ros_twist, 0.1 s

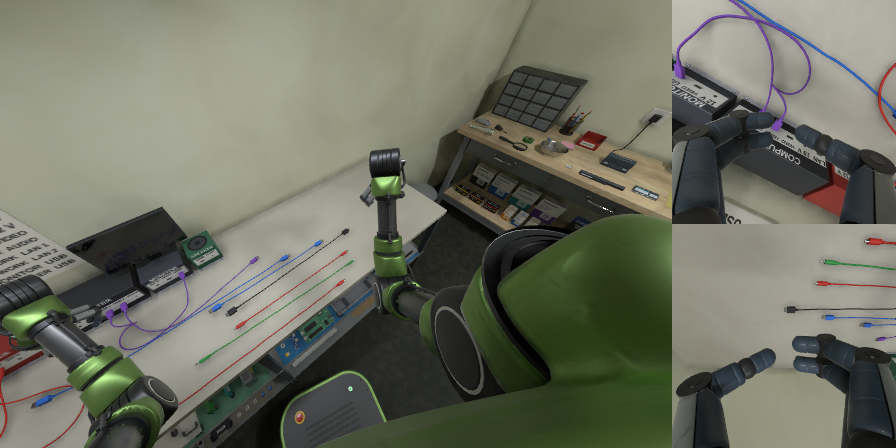R 584 -382 1106, 27 12 -96, -39 92 0, 16, tips 0 -17 130, 12 16 131, -12 16 131. L 552 532 983, 28 -6 -96, -58 79 -22, 21, tips 0 20 130, 12 -18 130, -12 -18 131. Base. Head -24 50. Camera 105 -30 1661, 58 -26 -77, -41 -91 0

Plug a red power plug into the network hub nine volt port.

right_twist: {linear: {x: 0.000, y: 0.000, z: 0.000}, angular: {x: 0.00, y: 0.00, z: 0.00}}
right_gripper: {position: 0.016}
right_thumb: {thumb_x: 0.000, thumb_y: 0.000, thumb_z: 0.000}
right_index: {index_x: 0.000, index_y: 0.000, index_z: 0.000}
right_middle: {middle_x: 0.000, middle_y: 0.000, middle_z: 0.000}
left_twist: {linear: {x: -0.160, y: 0.209, z: -0.018}, angular: {x: 0.17, y: -0.01, z: 0.87}}
left_gripper: {position: 0.021}
left_thumb: {thumb_x: 0.000, thumb_y: 0.000, thumb_z: 0.000}
left_index: {index_x: 0.000, index_y: 0.000, index_z: 0.000}
left_middle: {middle_x: 0.000, middle_y: 0.000, middle_z: 0.000}
cmd_vel: {linear: {x: 0.000, y: 0.000}, angular: {z: 0.00}}
head: {pan: 0.00, tilt: 0.00}
